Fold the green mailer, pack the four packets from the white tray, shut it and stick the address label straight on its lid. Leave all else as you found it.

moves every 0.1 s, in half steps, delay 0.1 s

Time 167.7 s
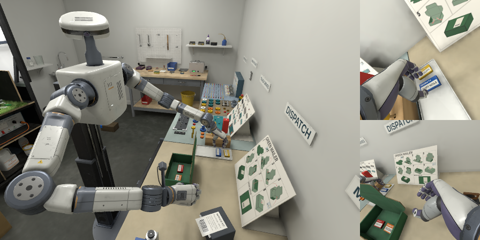C529 R507650379513562578599500483036t515521624i521573625m504572625r487573622l473575609e400600328 L569685498500600500401500516043t515482625i521425626m504425625r488423621l472422610e474617539

L500510500500502500500
L500522500
L502538501500504500500
L501550498500504500500
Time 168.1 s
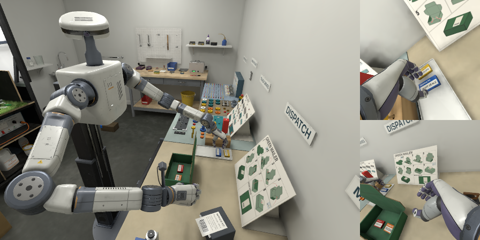C529 R507650379513562578599500483036t515521624i521573625m504572625r487573622l473575609e399600328 L569687498500600500401500516043t515482625i521425626m504425625r488423621l472422610e474617538

L502552501500504500500
L501546498
L500532500
L498520499
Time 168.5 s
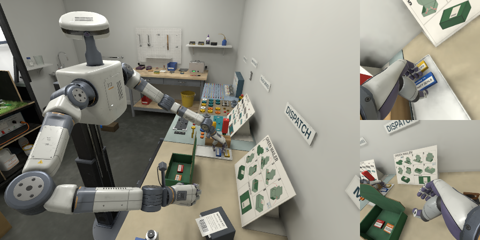C529 R507650379513562578599500483036t515521624i521573625m504572625r487573622l473575609e399600328 L569697498500600500402499519043t515482625i521425626m504425625r488423621l472422610e474618532

Lm500499500
hold
hold
Lm500499501
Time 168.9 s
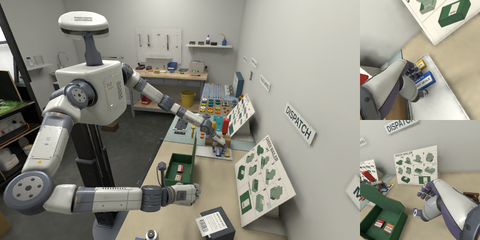C529 R507650379513562578599500483036t515521624i521573625m504572625r487573622l473575609e399600328 L569699498501600500402501519043t515483625i521425626m504425625r488423621l472422610e475618530

Lm500498501
L499506502t500494500i500505500m500504501r500505500l500503500
hold
Li500505500m500505500l500503500
Lt500495500i500506500m500505500r500504500l500504500
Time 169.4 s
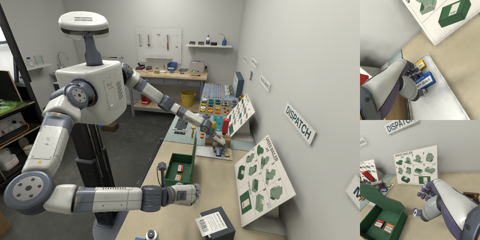C529 R507650379513562578599500483036t515521624i521573625m504572625r487573622l473575609e399600328 L569698498501600500402501519035t515478625i521429626m504428626r488428621l472424610e475618530

Lt500499500i500501500m500501500r500507500l500507500
Lt500494498i500502499l500507500
Lt501489497i500504498m500501499r500501500
Lt501487497i500506499m500502499
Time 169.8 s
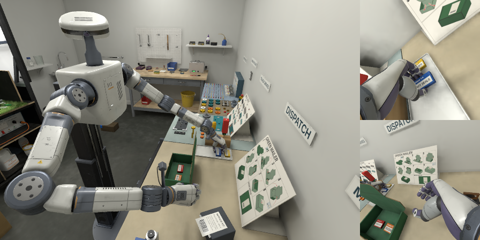C529 R507650379513562578599500483036t515521624i521573625m504572625r487573622l473575609e399600328 L569699498500600500402500519033t515478624i521430625m504430625r488432622l472432610e475618530

L500494500r500501500
L500476500t500489498
L497452500e498490543
L493426502
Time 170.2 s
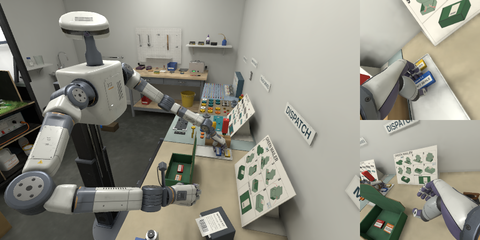C529 R507651379513562578599500483036t515521624i521573625m504572625r487573622l473575609e399600328 L569696498500600500402500519032t516476624i521430626m504430625r488431622l472433610e474618531

L474422505
L443436510
L414460515
L396472519
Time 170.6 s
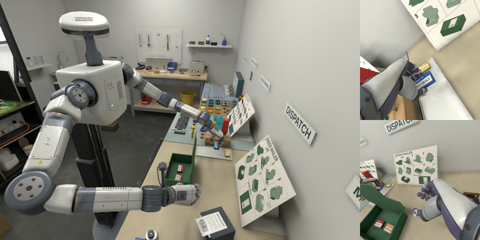C529 R507650379513562578599500483036t515521624i521573625m504572625r487573622l473575609e399600328 L562683499500600501402500519032t516476624i521430626m504430625r488431622l472433610e471617545

L388480519
L386482519499498502500
L386484515r500503499
L388484506
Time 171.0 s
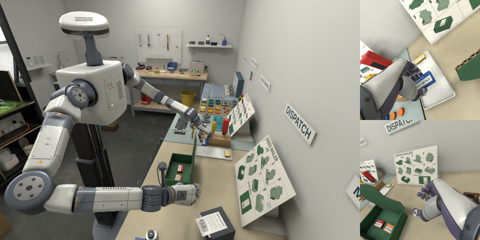C529 R507650379513562578599500483036t515521624i521573625m504572625r487573622l473575609e399600328 L540678503500600500402500518032t516476624i521430626m504430625r488431622l472433610e457618562

L395488486e452494541
L403492459e465508516
L407496437e476522492
L412498424e481534476
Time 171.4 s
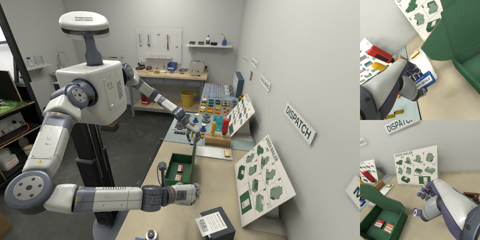C529 R507650379513562578599500483036t515521624i521573625m504572625r487573622l473575609e399600328 L520676499500600500402500518032t516476624i521430626m504430625r487431622l472433610e447618570

L421498415e487542460
L433498409e495548444
L452500401e504550428
L468502393t499490498e513550412
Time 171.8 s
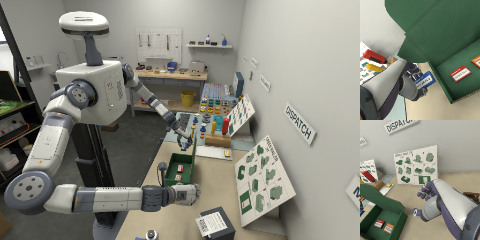C529 R507650379513562578599500483036t515521624i521573625m504572625r487573622l473575609e399600328 L505675482500600500402500518032t516476624i521430626m504430625r487431622l472433610e444626563

L478502386e519546402
L482502384e518540396
L481502383e518532393
L479502384e513526392
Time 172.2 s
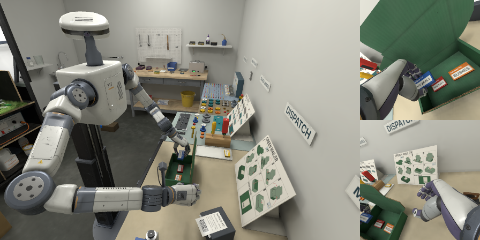C529 R507650379513562578599500483036t515521624i521573625m504572625r487573622l473575609e399600328 L500676459500600500402500518032t515477624i521430626m504430625r487431622l472433610e447635545

L480508390e509520399
L483522400e503514407
L487546420e494510428
L492568451e486508455
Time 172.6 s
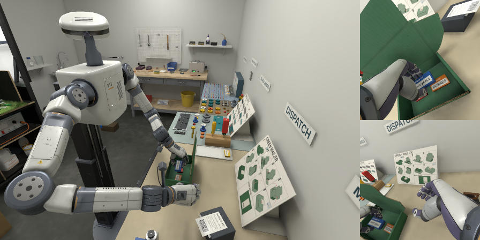C529 R507650379513562578599500483036t515521624i521573625m504572625r487573622l473575609e399600328 L497679438499600500402499518032t515477624i521430626m504430625r487431622l472433610e449639524

L497578478e484508478
L498572493e486508492
L500550500
L499530502
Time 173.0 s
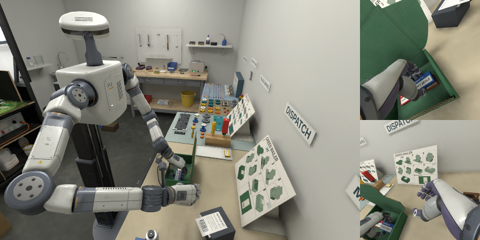C529 R507650379513562578599500483036t515521624i521573625m504572625r487573622l473575609e399600328 L496693433499600500402499518032t515477624i521430626m504430625r487431622l472433610e446641518

L499514502
hold
hold
Lt499492499i500505499
Lt500497500i500502500m500501500r500501500
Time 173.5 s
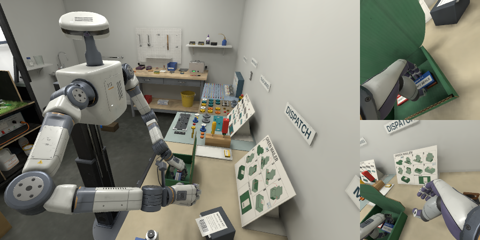C529 R507650379513562578599500483036t515521624i521573625m504572625r487573622l473575609e399600328 L496696433500600500402500518032t515477624i521430626m504430625r487431622l472433610e445641517

Lt500501500i500499500m500499500r500499500l500499500
Lt500503500i500496500m500496500r500496500l500496500
Lt500504500i500495500m500495500r500495500l500494500
hold
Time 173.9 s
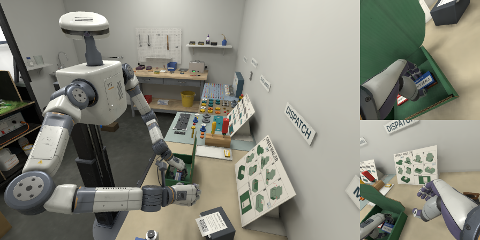C529 R507650379513562578599500483036t515521624i521573625m504572625r487573622l473575609e399600328 L496696433500600500402500518035t515479624i521428626m504428625r487430622l472431610e445641518

Li500497500r500496500l500492500
Li500499500
L501498498
L501484498
